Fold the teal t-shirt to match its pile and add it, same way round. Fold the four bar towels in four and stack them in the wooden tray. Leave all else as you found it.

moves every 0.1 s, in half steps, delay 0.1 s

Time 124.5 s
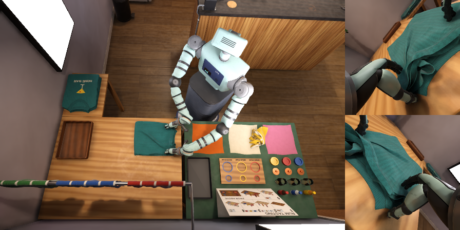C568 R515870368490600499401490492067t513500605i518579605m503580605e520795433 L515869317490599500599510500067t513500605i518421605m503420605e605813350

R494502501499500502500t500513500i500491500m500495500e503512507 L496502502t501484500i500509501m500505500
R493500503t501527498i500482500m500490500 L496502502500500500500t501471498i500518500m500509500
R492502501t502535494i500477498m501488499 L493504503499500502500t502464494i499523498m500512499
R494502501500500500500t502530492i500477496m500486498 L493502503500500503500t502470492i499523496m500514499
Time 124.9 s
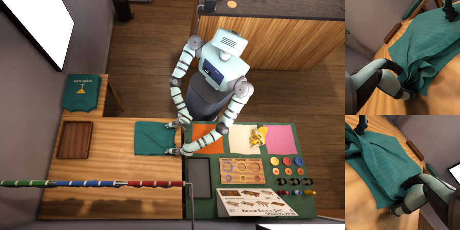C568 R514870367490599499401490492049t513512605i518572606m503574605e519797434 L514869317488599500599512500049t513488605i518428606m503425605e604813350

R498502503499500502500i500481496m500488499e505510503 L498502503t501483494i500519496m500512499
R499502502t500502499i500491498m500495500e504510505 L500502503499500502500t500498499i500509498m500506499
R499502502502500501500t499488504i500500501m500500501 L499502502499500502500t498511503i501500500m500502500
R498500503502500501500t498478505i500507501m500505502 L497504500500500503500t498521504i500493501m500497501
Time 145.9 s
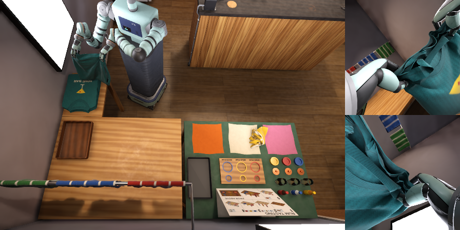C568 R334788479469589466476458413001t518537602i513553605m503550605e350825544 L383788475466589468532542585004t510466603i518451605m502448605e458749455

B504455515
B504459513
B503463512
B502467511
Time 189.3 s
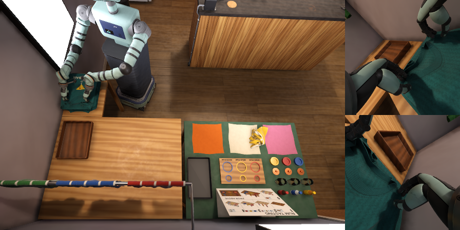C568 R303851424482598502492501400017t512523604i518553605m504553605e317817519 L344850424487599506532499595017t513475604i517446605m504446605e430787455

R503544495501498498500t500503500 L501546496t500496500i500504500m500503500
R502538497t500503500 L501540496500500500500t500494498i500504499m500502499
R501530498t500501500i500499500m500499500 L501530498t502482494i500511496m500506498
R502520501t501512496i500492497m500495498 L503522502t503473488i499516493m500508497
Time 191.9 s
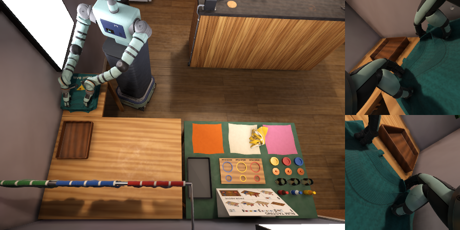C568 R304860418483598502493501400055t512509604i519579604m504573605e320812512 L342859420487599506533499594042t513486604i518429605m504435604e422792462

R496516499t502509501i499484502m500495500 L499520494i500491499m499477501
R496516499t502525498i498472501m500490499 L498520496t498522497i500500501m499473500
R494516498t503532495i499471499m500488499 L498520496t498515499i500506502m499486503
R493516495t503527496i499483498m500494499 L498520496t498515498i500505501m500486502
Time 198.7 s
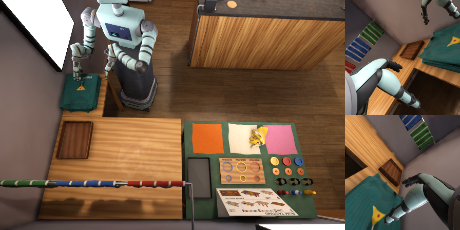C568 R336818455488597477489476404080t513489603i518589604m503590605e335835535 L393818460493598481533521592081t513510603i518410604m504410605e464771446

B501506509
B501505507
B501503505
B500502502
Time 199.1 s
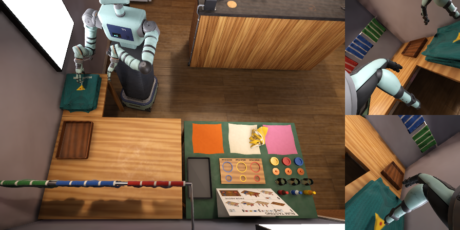C568 R340818451489597477492476403080t513489603i518589604m503590605e337835532 L398818458494598480530521593081t513510603i518410604m504410605e468771446

hold
hold
hold
hold
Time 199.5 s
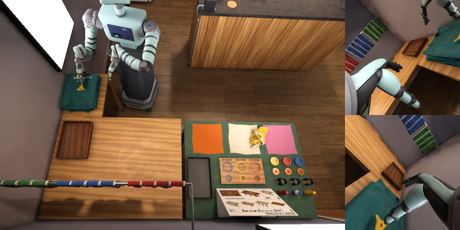C568 R341818451489597477492476403080t513489603i518589604m503590605e337835532 L398818458494598480530521593081t513510603i518410604m504410605e469771446

hold
hold
hold
hold
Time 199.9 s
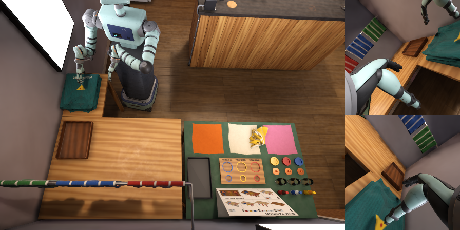C568 R341818451489597477492476403080t513489603i518589604m503590605e337835532 L398818458494598480530521593081t513510603i518410604m504410605e469771446

hold
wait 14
R502490501e500492500 L502490501e500488500
R502476501e500480500 L502478501e500468503
R502462504e500466503 L502464504e501452506
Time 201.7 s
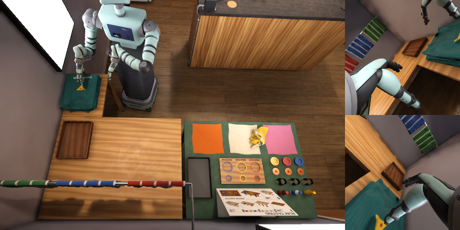C568 R341817451489597477492476403080t513489603i518589604m503590605e337834532 L398817458494598480530521593081t513510603i518410604m504410605e468770446

R502454504e503458502 L504454505e503444507
R503446502e503452495 L502446504e504440508
R503448502e502454497 L502448501e504446508
R502454501e500456503 L502454501e505454506
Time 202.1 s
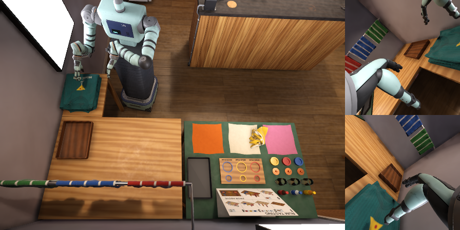C568 R341808451489597477492476403080t513489603i518589604m503590605e338825531 L398808459494598480530521593081t513510603i518410604m504410605e469757447

R502456501e500456503 L502456501e504456505
R502456501e500456503 L502458501e504456505
R502458501e501458506 L502460501e504458505
R502460501e501458508 L502460501e504462505
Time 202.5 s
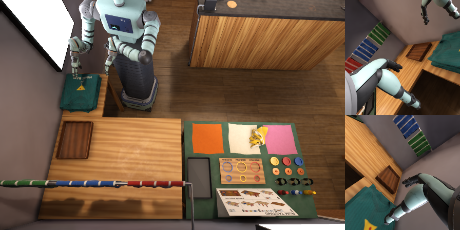C568 R341798451489597477492476403080t513489603i518589604m503590605e338815532 L398798459494598480530521593081t513510603i518410604m504410605e469747449

R502458501e501456506 L503456502e504460505
R502456501e500456503 L503456502e503458502
R500458503e500458503 L502460501e503460502
R500462503e502460504 L502464501e502466501
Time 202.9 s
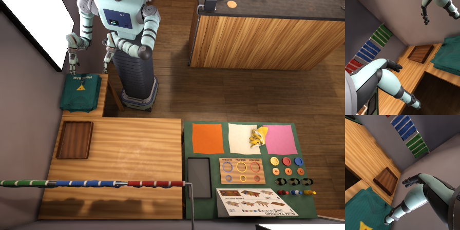C568 R341789451489597477492476403080t513489603i518589604m503590605e338806532 L398789458494598480530521593081t513510603i518410604m504410605e470737449

R502470501e502464511 L500470503e500472503
R503482502e502476511 L500482503
hold
hold
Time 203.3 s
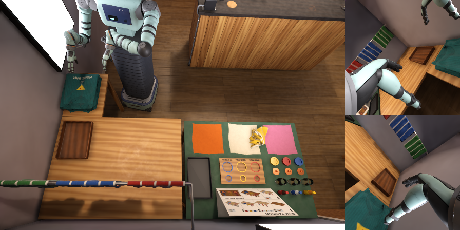C568 R341783451489597477492476403080t513489603i518589604m503590605e339798534 L398783458494598480530521593081t513510603i518410604m504410605e470731450

hold
hold
hold
L503496502 B498504504
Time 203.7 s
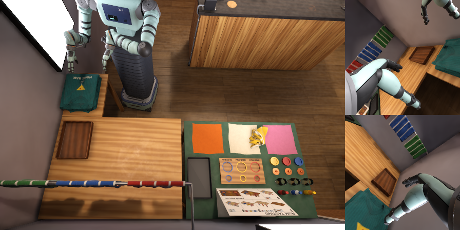C568 R341783451489597477492476403080t513489603i518589604m503590605e339798534 L398783458494598480530521593081t513510603i518410604m504410605e470731450

B494515515
B488528527
B485535533
B486534531
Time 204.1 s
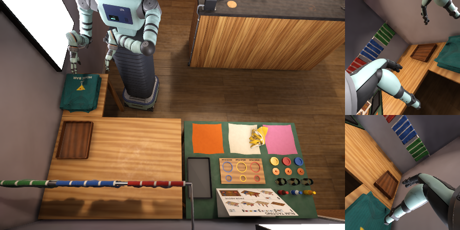C568 R349784449491597476496476403080t513489603i518589604m503590605e347799532 L406783458496598480526520594081t513510603i518410604m504410605e482731453

B491523521
B497509508
B506500502
B515498501
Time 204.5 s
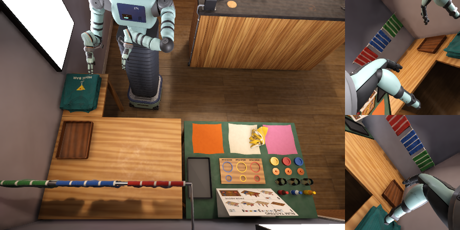C568 R374781448490596475503476403080t513489603i518589604m503590605e358798529 L430783461494598480520521596081t513510603i518410604m504410605e498731460

B524498503
B532499505
B540500506
B546500507
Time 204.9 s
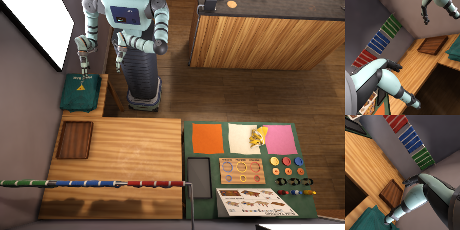C568 R366783438492597475503475403080t513489603i518589604m503590605e356798518 L421783451497598479519521596081t513510603i518410604m504410605e497731450

B551500508
R491500499 B556499508
B560498508
B562498509
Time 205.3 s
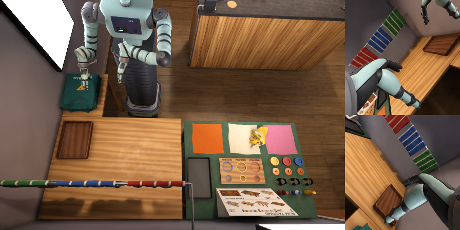C568 R370783409492597475506476403080t513489603i518589604m503590605e354798487 L425783425496598480517521596081t513510603i518410604m504410605e497731423

B563499510
B563499510
B562499509
B559500509
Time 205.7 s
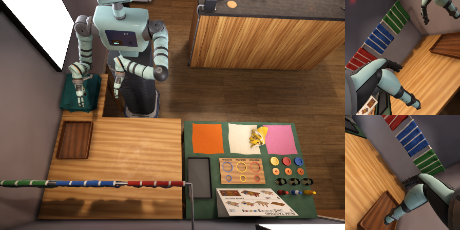C568 R368783383493597475508476403080t513489603i518589604m503590605e353798464 L423783399497598480514520597081t513510603i518410604m504410605e497731404

B556500508
B551499508
B545499507
B538499506
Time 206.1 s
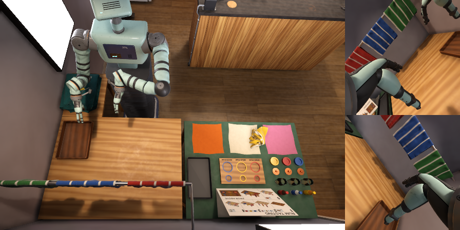C568 R371783356493597475511476404080t513489603i518589604m503590605e353798437 L426783374498598480512520597081t513510603i518410604m504410605e498731380

B531499504
B523500503
B514500502
hold
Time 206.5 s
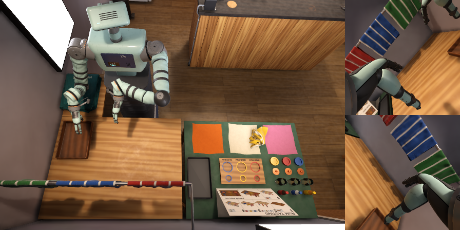C568 R371783341494597475512476404080t513489603i518589604m503590605e352799422 L426783360498598480510520597081t513510603i518410604m504410605e498731367

hold
hold
hold
hold
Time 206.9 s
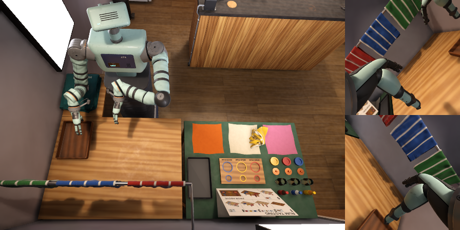C568 R372783341494597475512476404080t513489603i518589604m503590605e352799421 L426783360498598479510521597081t513510603i518410604m504410605e498731366

hold
hold
hold
hold
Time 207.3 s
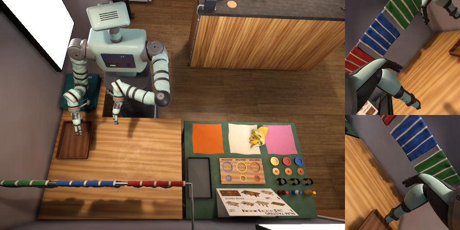C568 R372783340494597475512476404080t513489603i518589604m503590605e352798421 L426783359498598480510520597081t513510603i518410604m504410605e499731366

hold
B501499500
B507493500
B517484499
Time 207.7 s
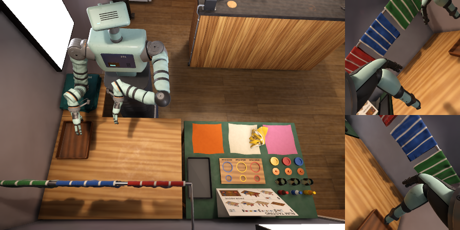C568 R372783340494597475512476404080t513489603i518589604m503590605e352798421 L426783359498598479510521597081t513510603i518410604m504410605e498731366

B523478499
B522480499
B513488500
hold
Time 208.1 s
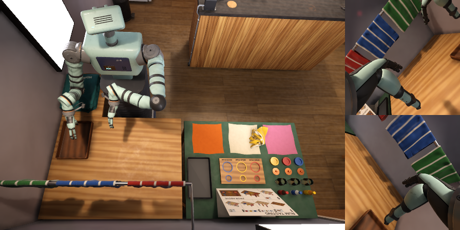C568 R362784330494597475512476404080t513489603i518589604m503590605e343798411 L416783349498598480510520597081t513510603i518410604m504410605e489731356

hold
hold
hold
hold
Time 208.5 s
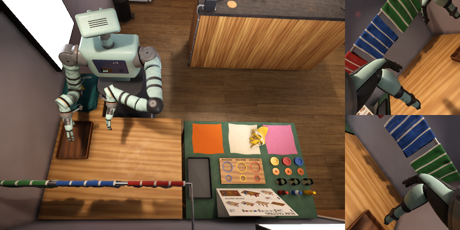C568 R364782333493596474512475404080t513489603i518589604m503590605e344799412 L419782351497598479510521597081t513510603i518410604m504410605e490731357

hold
hold
hold
hold
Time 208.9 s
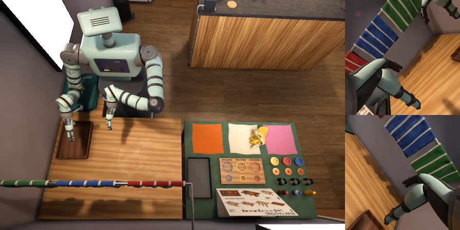C568 R362783330494597475512476404080t513489603i518589604m503590605e343798411 L417783349498598480510520597081t513510603i518410604m504410605e490731357

R516472509t500501500i500499500m500499499 L515474503497500500500t500499500i500502500m500501500
R524450505497502500500t500504501i500497501m500497500 L522452493496500502500t500497501i500503501m500503500
R529430494497504498500t500506502i500497501m500498500e520478438 L525430479494502501500i500503501m500504500
R533416484495504497500t500513504i500494502m500496501e517464421 L527416465493502500500t500495501i500504501
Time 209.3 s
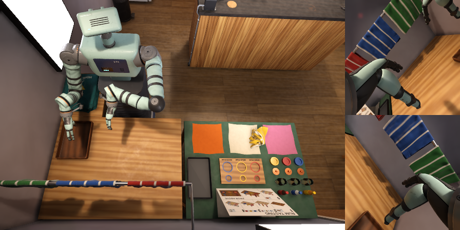C568 R364778331494596474512475404080t513490603i518586605m503588605e346798407 L419778349498598478510522597081t513509604i518413605m504412605e492728357

R532412479495502497500t500503501i500499500m500496500e516456416 L528412461492500501500t500495501m500501500
R531414478495502497500t500506501i500497501m500496500e520450416 L528414461492500501500t500488502i500507502m500503501
R532416476495504497500t500497499i500503499m500499500e517446421 L527416458492502501500t500497500i500503500m500505500
R532418476495504497500t500500499i500499499m500495500e514442429 L527420458492502501500t500493501i500505501m500503500
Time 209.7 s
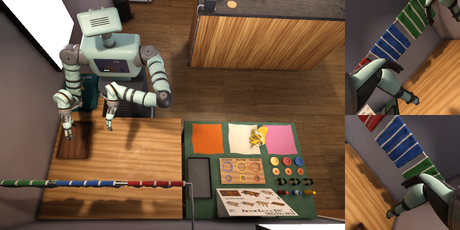C568 R371760326496596471509472404072t513498606i518582606m503584605e350788389 L425760340497596473511527596074t513502605i518417606m504415605e502717359

R531422473494504498500i500500499e521442439 L526424457490502500500t500503499i500497499
R529426469494504498500t500502499i500499499m500496500e517442446 L525428451490502500500t500500499i500500499m500505500
R525430464493504495500t500503499i500496498m500495500e508442451 L523432447492500501500
R523436460493502495500t500504500i500497498m500495500 L521436446492500501500t500498499i500504499m500505500
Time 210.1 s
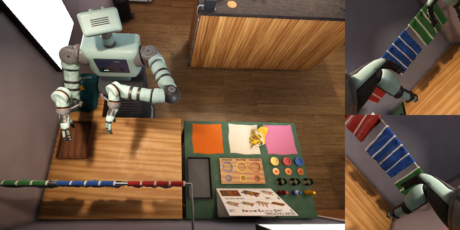C568 R378743319497595468505468405067t513499605i518578607m503579605e355775375 L430743329496594467513533593068t513500605i518419606m504419605e510711363

R519440459495502497500t500505500i500498498m500495500 L518442444490502503500t500496500i500503500m500505500
R519444459495504497500t500507501i500505500m500498500 L516446443490502503500t500495500i500504500m500505500
R519448459492504497500t500518499i500496501m500494499 L516450443490500500500t499495500i500505500m500505500
R516452457492502497500t500503500i500497500m500497500 L514454442490500500500t499496500
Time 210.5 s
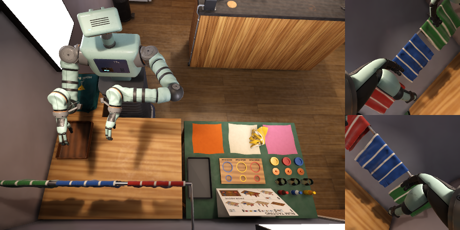C568 R383730309499594465501465406058t513505605i518577606m503574605e357763366 L435731316494592462513539591059t513496605i518424606m504426605e514710365

R514458453i500495499 L512458438492498501500t500499500i501500500m500501500
R513460448i500497499 L510462434494494501500t501491500i500505500m500503500
R511462439 L509464428496492499500t500499500i500502500m500501500
R511464432 L509466425496492499500t500495500i500504500m500502500
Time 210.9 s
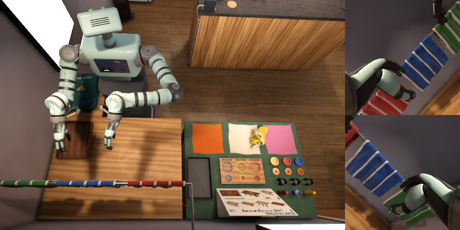C568 R387721298499593463500463407050t513509605i518571606m504571605e357751361 L438722301494590457511543590051t513491605i518428605m504429605e512709364

R509468425 L510468421496492502500t500503500i500499500m500499500
R510470421 L507470417496492502500i500499500
R509472415 L507474414494492501500t500503500i500499500
R507476417 L506478416496492499500
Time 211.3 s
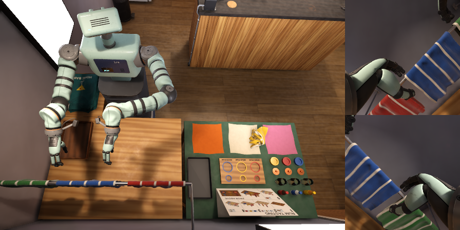C568 R390714281499593463500463407050t513508605i518570605m504571605e358736357 L440715282497589455505545589049t513491605i518429605m504430605e504708361

R504482432 L503484431496492499500
R500488451 L500490451
R499494477 L499494477496498499500
hold
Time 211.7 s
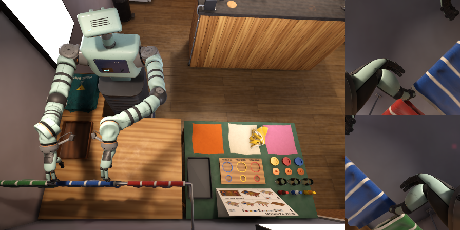C568 R391711265499593463500463407050t513508605i518570605m504571605e363721356 L441712266499589454501546589050t513492605i518429605m504429605e492707359

hold
hold
R500498503
hold
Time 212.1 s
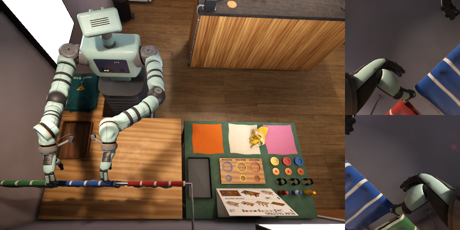C568 R391710264500593462500462407050t513508605i518570605m504571605e363721356 L441712265500588453501547588050t513492605i518429605m504429605e491707358

L497498500
L497498500
hold
hold
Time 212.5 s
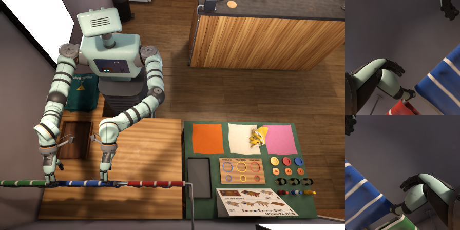C568 R391711264500593462500462407050t513508605i518570605m504571605e363721356 L441712265500588453501547588050t513492605i518429605m504429605e490707358

R495504504 L494504501
R490514500500502500500 L490512497
R485524494 L486520492
R484532491 L485528490
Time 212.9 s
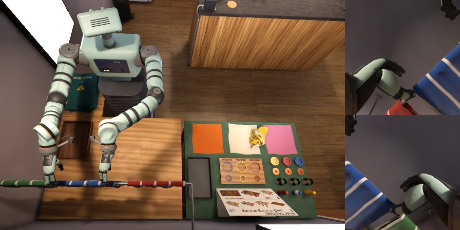C568 R390712263499593462500462407050t513508605i518570605m504571605e363722356 L440713264500588453501547588050t513492605i518429605m504429605e489708358

R488534489t500505500i500497500m500498500 L489532487t500495500i500503500m500502500
R494536491t500502500i500498500 L495532487t500498500i500502500
R499536492t500505500i500497500m500498500 L500532486t500494500i500504500m500502500
R501534491t500513498i500491499m500494499 L502532487t501486498i500509499m500505499
